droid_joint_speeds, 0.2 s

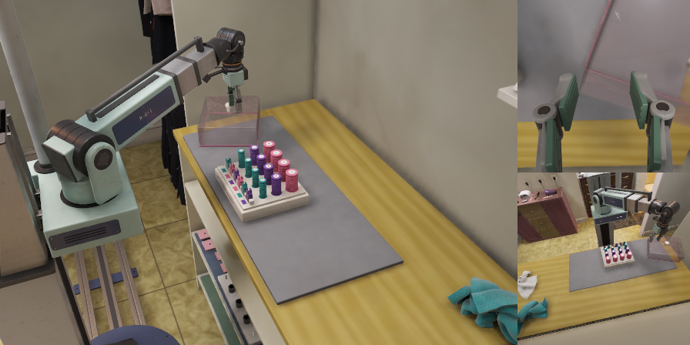R joints -30 99 67 67 -1 -99 30, 560 290 1028, 0 -1 -100, 0 100 -1, 47. Torso joints 668. Base. Camera 67 -1230 1854, 29 77 -57, 93 -37 -3

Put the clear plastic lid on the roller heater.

[-0.28, -0.04, 0.072, 0.072, 0.00, 0.04, 0.28, 0.51, 0.000, 0.000, 0.000, 0.00]
